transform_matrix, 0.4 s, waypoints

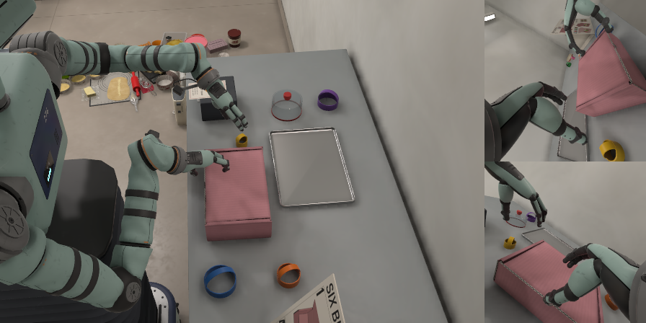R 395 107 943, 19 29 -94, 98 4 21, 62, tips 13 2 105, 17 77 105, 3 76 106. L 467 264 952, 37 -9 -92, -48 84 -27, 68, tips 13 1 106, 17 -80 106, 3 -79 105. Base. Camera 427 -707 1880, 4 66 -75, 100 -8 -2
right matrix: -0.097 0.976 0.194 0.395 0.955 0.037 0.294 0.107 0.280 0.214 -0.936 0.943; gripper: 0.062; thumb: 0.013 0.002 0.105; index: 0.017 0.077 0.105; middle: 0.003 0.076 0.106
left matrix: -0.798 -0.475 0.370 0.467 -0.540 0.837 -0.090 0.264 -0.267 -0.272 -0.925 0.952; gripper: 0.068; thumb: 0.013 0.001 0.106; index: 0.017 -0.080 0.106; middle: 0.003 -0.079 0.105
base: 0.000 0.000 0.000

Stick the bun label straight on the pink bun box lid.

right matrix: -0.305 0.945 0.118 0.414 0.944 0.285 0.164 0.041 0.121 0.161 -0.979 0.961; index: 0.017 0.076 0.105; middle: 0.003 0.077 0.105
left matrix: -0.624 -0.638 0.452 0.427 -0.746 0.658 -0.100 0.318 -0.234 -0.399 -0.886 0.954; gripper: 0.057; thumb: 0.013 -0.004 0.104; index: 0.018 -0.074 0.105; middle: 0.003 -0.071 0.105
